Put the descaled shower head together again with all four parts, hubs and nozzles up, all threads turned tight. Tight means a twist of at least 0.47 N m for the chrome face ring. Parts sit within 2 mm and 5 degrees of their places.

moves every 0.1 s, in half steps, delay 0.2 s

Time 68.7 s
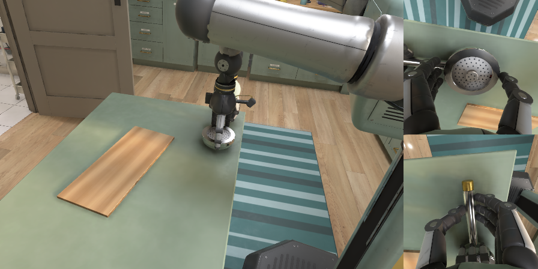C535 R525637478500600500598500481016t500482644i523515646m500515646r477515646e569524520 L519632442500600500500500400112t500566645i523436647m500436647r477436646e501528379

hold
hold
hold
L501502498
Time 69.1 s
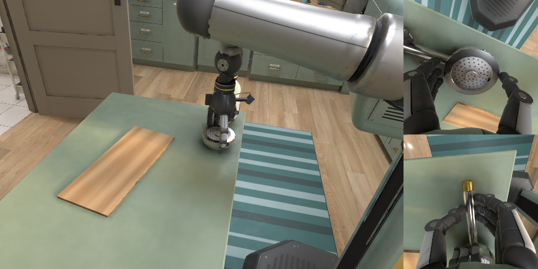C535 R525637478500600500598500481016t500482644i523515646m500515646r477515646e569524520 L519632442500600500510500401112t500566645i523436647m500436647r477436646e500528378

Lt500497500i500503500m500503500r500504500
Lt500495500i500505500m500505500r500505500
Lm500505500r500505500
Lt500501500i500505500m500505500r500506500
Li500505500m500505500r500506500
Li500505500m500505500r500506500
Li500505500m500501500r500506500
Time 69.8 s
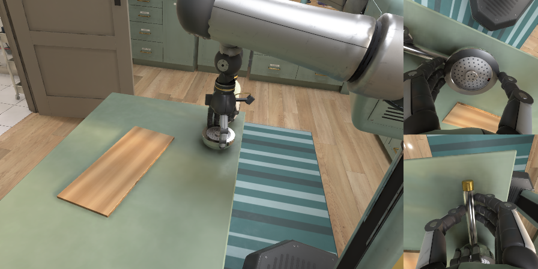C535 R525637478500600500598500481016t500482644i523515646m500515646r477515646e569524520 L519632442500600500510500401105t500565645i523444647m500443646r477445646e500528378

Li500505500m500499500r500506500
Li500505500r500506500
Li500505500r500501500
Li500501500
Lt500483502i500506501m500507501r500507501
Lt500470501i500513500m500514501r500514500
Lt500461499i500519500m500519501r500520500
L501500498500512500500t500463498i500520499r500521499
L501500498500534500500t500463498i500521499m500520500r500522499
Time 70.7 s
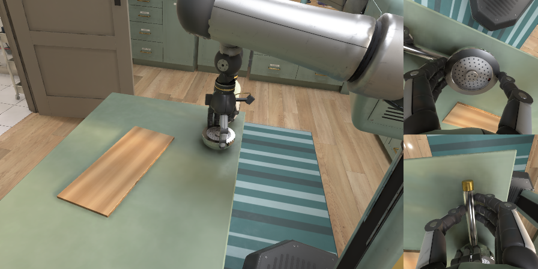C535 R525637478500600500598500481016t500482644i523515646m500515646r477515646e569524520 L519632442500600500510500401100t500561645i523449647m500443647r477448646e501528379

L503502497500564500500e506476505
L503502497498592499500
L504502495498608499500
L504502495498612499500e512464510
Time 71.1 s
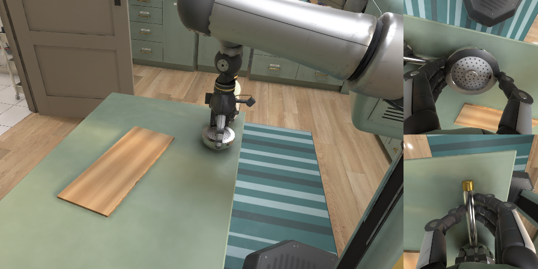C535 R525637478500600500598500481016t500482644i523515646m500515646r477515646e569524520 L519632442500600500476500403099t500561645i523449647m500444647r477448646e502525380

L502500494498614499500
L501502496498614499500e515460510
L500502494498614499500
L500500494498614499500
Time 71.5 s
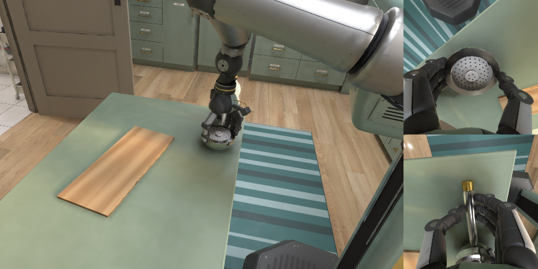C535 R525637478500600500598500481016t500482644i523515646m500515646r477515646e569524520 L520632441500600500411500454099t500561645i523449647m500444647r477449646e504518382

L500500494498614499500e521462515
L500500494498614499500
L498500496498614499500
L498500496497612497500e515478510
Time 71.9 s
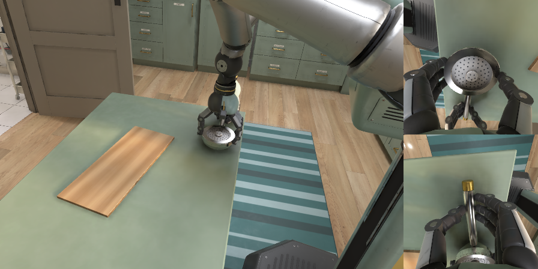C535 R525637478500600500598500481016t500482644i523515646m500515646r477515646e569524520 L519632441500600500407500537099t500561645i523449647m500444647r477449646e508510385

Rt500526487i500483492r500484493 L498500496498614499500e509486505
L498502496498614499500e501494498
L500502497498614499500e501498498
L500500497496614499500e503494500
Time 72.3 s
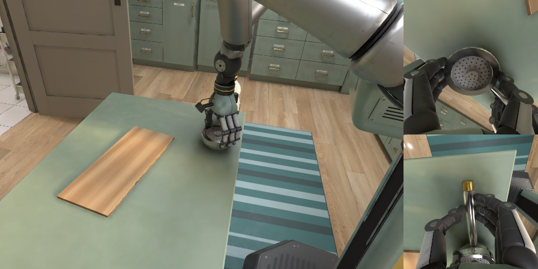C535 R525637478500600500598500481016t500482644i523515646m500515646r477515646e569524520 L519632441500600501466499594099t500561645i523450647m500444647r477449646e510508386

L498500499496612499500e502500501
L498502499496614499500e498500499
L501502498497614500500e502498501
L501502498497614500500e502496501
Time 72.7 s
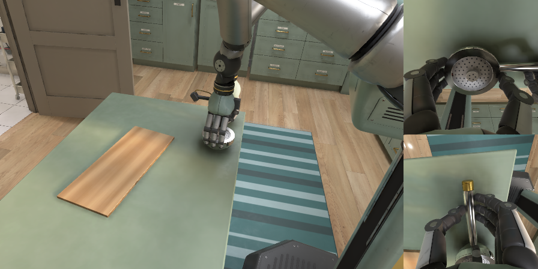C535 R525637478500600500598500480016t500482644i523515646m500515646r477515646e570524520 L519632441500600501549499587099t500562645i523450647m500444647r477449646e509509385

L501502498497600500500e500504503
L501502498497576500500e498502499
L501500498498548499500
L500500497500522500500
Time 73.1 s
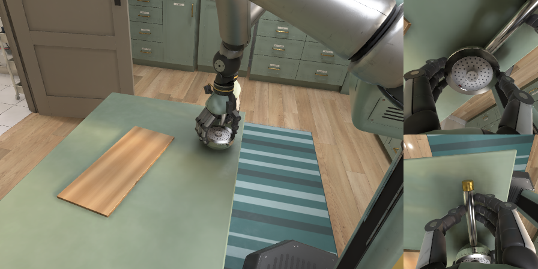C535 R525637478500600500598500481016t500482644i523515646m500515646r477515646e570524520 L519632441500600500596500528099t500562645i523450647m500444647r477449646e509510386

hold
hold
L500500497499496502500t500472501i500515500m500514501r500515500
L500500497499494502500t500490501i500505500m500505500r500505500
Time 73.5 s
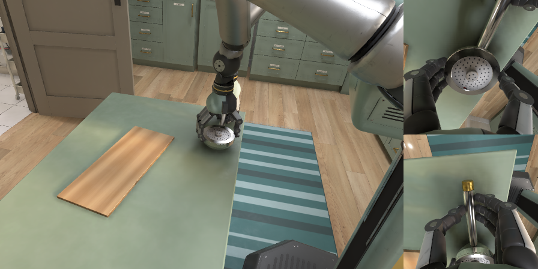C535 R525637478500600500598500481016t500482644i523515646m500515646r477515646e569524520 L519632441500600501599500512099t500562645i523450647m500444647r477449646e509509386

L500502497500492500500t500501500i500499500m500499500r500499500
L500502497500492500500
L503500497500492500500i500499500m500499500r500499500
L503500497500490500500t500500501i500499500m500499500r500499500
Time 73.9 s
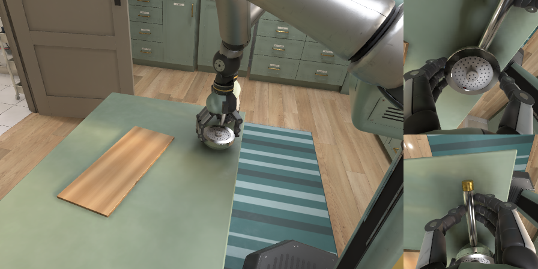C535 R525637478500600500598500481016t500482644i523515646m500515646r477515646e569524520 L518632441500600500599500517103t500564644i523449647m500443646r477448646e509510386

L501502498502474501500t500502500i500497500m500497500r500497500
L501502498500450503500t500504500i500490500m500493500r500492500
L501502496502422501500t500504500i500488500m500491500r500489500
L501500496502400501500t500501500i500491500m500494500
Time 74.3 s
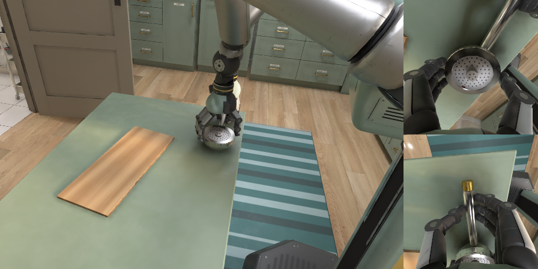C535 R525637478500600500598500481016t500482644i523515646m500515646r477515646e569524520 L518632441500600500595500532106t500565645i523446647m500441647r477446646e508511385

L504500495502390501500m500498500
L503502497502388501500t500498501m500502500
L504502495502388501500m500502500
L504502498500386503500t500499500
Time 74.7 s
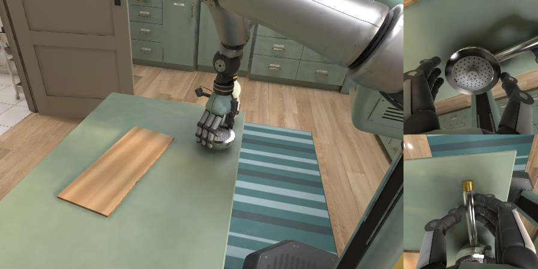C535 R525637478500600500598500481016t500482644i523515646m500515646r477515646e569524520 L519632441500600500548500588115t500567644i523436647m500434647r477436646e503518381

L504502498500388503500t500499500
L504500498502390501500e491524489
L504500498502388501500
L504502498502388501500
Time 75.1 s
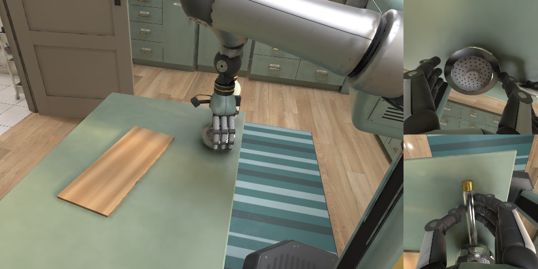C535 R525637478500600500598500481016t500482644i523515646m500515646r477515646e569524520 L519632441500600500465500594112t500566645i523436647m500436647r477436646e501525378

L504502498502386501500e498514499
L503502500500388503500e503494505
L503500500500388503500e503490505
L503500500502388501500e502494501
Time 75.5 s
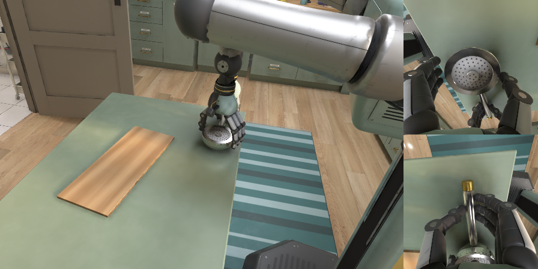C535 R525637478500600500598500481016t500482644i523515646m500515646r477515646e569524520 L519632441500600500407500536112t500566645i523436647m500436647r477436646e500529378

L500502500502388501500e500502500
L500502500502388501500e502496501
L500502500502386501500e500500500
L501500498502388501500e502492501
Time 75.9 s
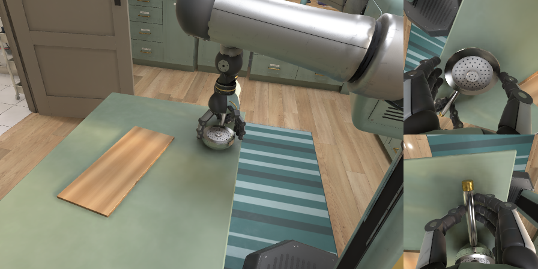C535 R525637478500600500598500481016t500482644i523515646m500515646r477515646e569524520 L520632441500600500411500454112t500566645i523436647m500436647r477436646e500529378

L500502500502388501500e502492501
L500502500502394501500e502494501
L500502497502412501500
L500500497502438501500e498502496
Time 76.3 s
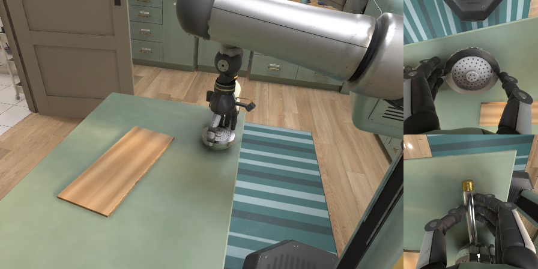C535 R525637478500600500598500481016t500482644i523515646m500515646r477515646e569524520 L519632442500600500476500403112t500566645i523436647m500436647r477436646e500529378

L500500497500464500500
hold
L501502498
hold
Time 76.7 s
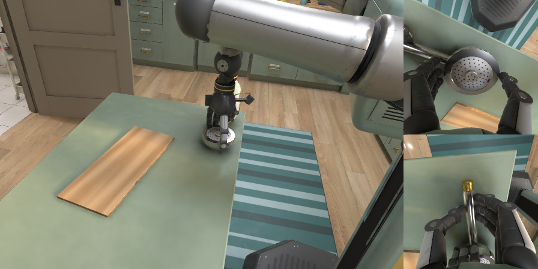C535 R525637478500600500598500481016t500482644i523515646m500515646r477515646e569524520 L519632442501600500515500401112t500566645i523436647m500436647r477436646e500530378

hold
hold
hold
L500500497
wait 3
Lt500497500i500503500m500503500r500504500
Lt500495500i500504500m500505500r500506500
Li500504500m500505500
Lt500499500i500504500m500505500r500506500
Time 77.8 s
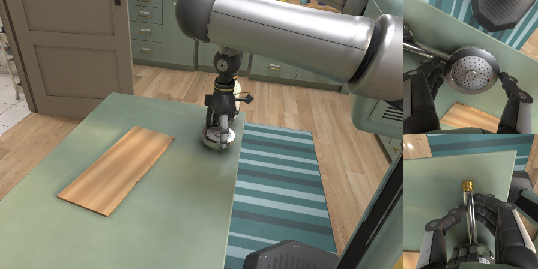C535 R525637478500600500598500481016t500482644i523515646m500515646r477515646e569524520 L519632442501600500515500401109t500564645i523437647m500438647r477438646e500530378

Lt500502500i500504500m500505500r500506500
Li500504500m500505500r500506500
Li500504500m500499500r500506500
Li500505500m500499500r500506500
Lr500501500
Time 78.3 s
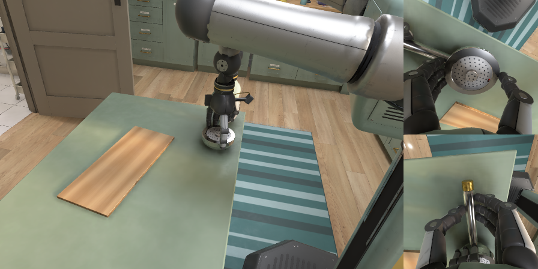C535 R525637478500600500598500481016t500482644i523515646m500515646r477515646e569524520 L519632442501600500515500401105t500565645i523444647m500442646r477447646e500530378

Li500505500
Li500505500
Li500505500
Lt500484501i500505500m500507501r500507501
Lt500471500i500512500m500514501r500514500
Lt500461498i500518500m500519501r500520500
Li500519500m500519501r500520500
L501502498502512501500t500463497i500521499m500521500r500522499
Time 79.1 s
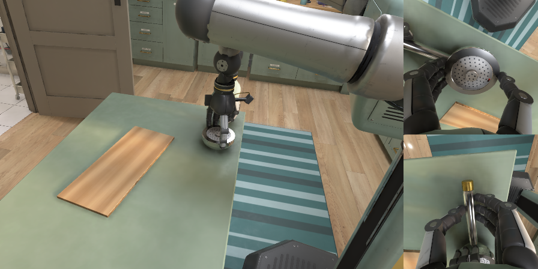C535 R525637478500600500598500481016t500482644i523515646m500515646r477515646e569524520 L519632442501600500515500401100t500561645i523448646m500443647r477448646e500530378

L501502498500534500500
L503500497498564499500t500463498
L504502495498592499500e509468511
Ri500484493m500483493 L504502495498608499500
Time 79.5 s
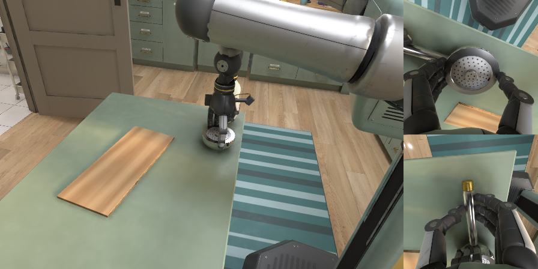C535 R525637478500600500598500481016t500482644i523515646m500515646r477515646e569524520 L519632442500600500497500400099t500560645i523448646m500444647r477448646e500528378

L502502494498612499500
L502502494498614499500e514462512
L502500494498614499500
L500500494498614499500
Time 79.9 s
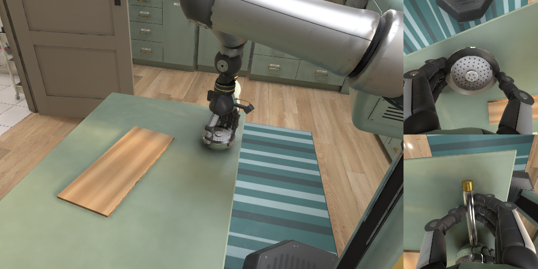C535 R525637478500600500598500481015t500482644i523515646m500515646r477515646e569524520 L519632441500600500426500433099t500561645i523449646m500444647r477449646e503521380

R501500498 L500502494498612499500e516462512
L500502494498614499500
L500500494498614499500
L500500494498612499500e521462513
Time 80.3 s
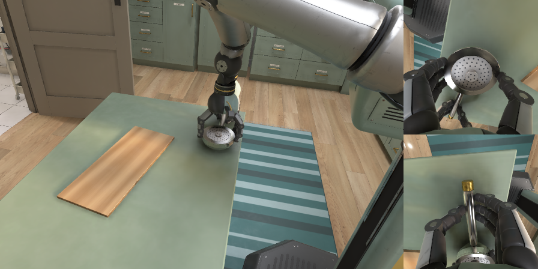C535 R525637478500600500598500481015t500482644i523515646m500515646r477515646e569524520 L519632441500600500401500512099t500561645i523449646m500444647r477449646e506514383

L498502493498614499500
L497500495498614499500e518472510
L498500496498612499500e509486505
L498502496498614499500e500500500
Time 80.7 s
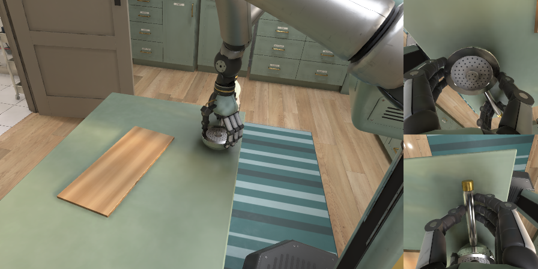C535 R525637478500600500598500481015t500482644i523515646m500515646r477515646e569524520 L519632441500600500444500583099t500561645i523449646m500444647r477449646e510508386

L498502496497614500500e500498500
L498502496497612500500e505496504
L500500497496614499500e502500501
L500500500496614499500e497506497
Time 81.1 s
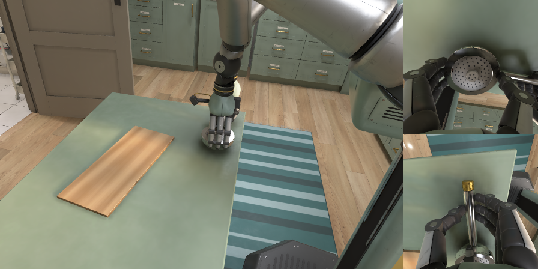C535 R525637478500600500598500480015t500482644i523515646m500515646r477515646e569524520 L519632441500600501526499597099t500561645i523449646m500444647r477449646e510508386

L500502500497614500500e502502504
L501502498497600500500e502498501
L501500498497578500500
L501502498498548499500
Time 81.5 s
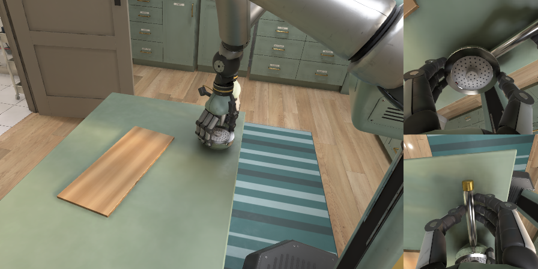C535 R525637478500600500598500480015t500482644i523515646m500515646r477515646e570524520 L518632441500600501589500545099t500561645i523449646m500444647r477449646e509509386

L500502497500522500500
hold
hold
L500500497499496502500t500472501i500515500m500514501r500515500
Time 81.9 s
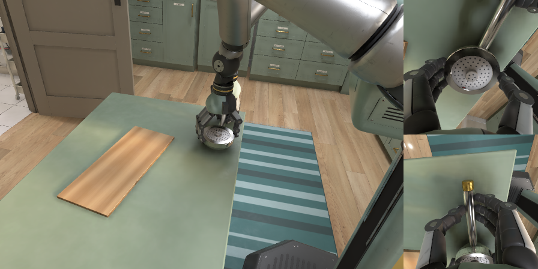C535 R525637478500600500598500480015t500482644i523515646m500515646r477515646e570524520 L518632441501600500599499515099t500561645i523449646m500444647r477449646e510508387

L500500497499494502500t500490501i500505500m500505500r500505500
L500500497502492501500t500501500i500499500m500499500r500499500
L500500497502492501500
L503500497500492500500i500499500m500499500r500499500
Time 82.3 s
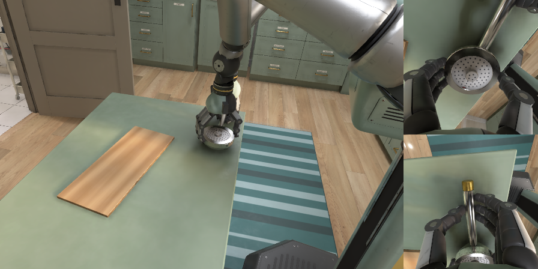C535 R525637478500600500598500480015t500482644i523515646m500515646r477515646e569524520 L518632441500600500598500518101t500562644i523449646m500444646r477449646e510508386

L503502497500490500500t500499500i500499500m500499500r500499500
L501502498500474500500t500502500i500497500m500497500r500497500
L501500498502452501500t500504500i500491500m500493500r500492500
L501500496500424503500t500506500i500488500m500491500r500489500
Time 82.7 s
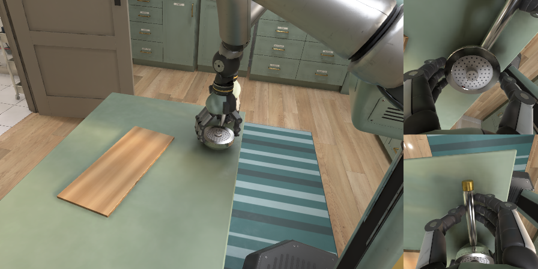C535 R525637478500600500598500481015t500482644i523515646m500515646r477515646e569524520 L518632441500600500597500526104t500564644i523447646m500442646r477447646e509509386

L502502494502404501500t500502501i500491500m500494500
L503502497502394501500t500499501i500496500m500498500r500495500
L503502497502394501500m500501500
L503502497500394503500m500502500
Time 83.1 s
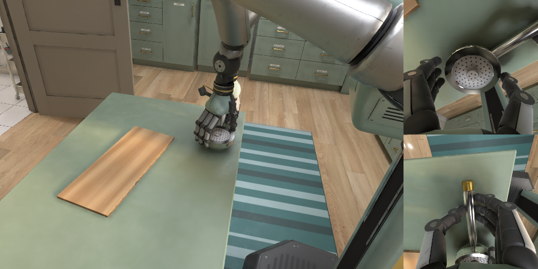C535 R525637478500600500598500480015t500482644i523515646m500515646r477515646e569524520 L518632441500600500564500577117t500568644i523436647m500434647r477437646e505515382

L504502495502392501500t500499500
L504500498502392501500
L504500498502392501500
L504502498500392503500e492520493
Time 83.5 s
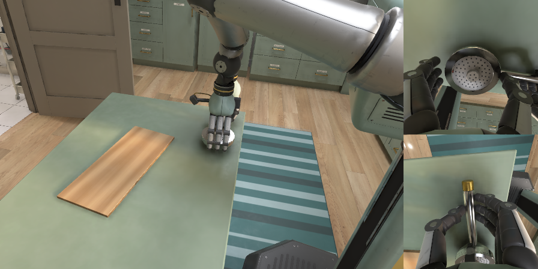C535 R525637478500600500598500481015t500482644i523515646m500515646r477515646e569524520 L519632440500600500488500599112t500566645i523436647m500436647r477436646e502522379

L504502498500392503500
L504502501502392501500
L503502500502394501500e495516493
L501502498502392501500e502498501
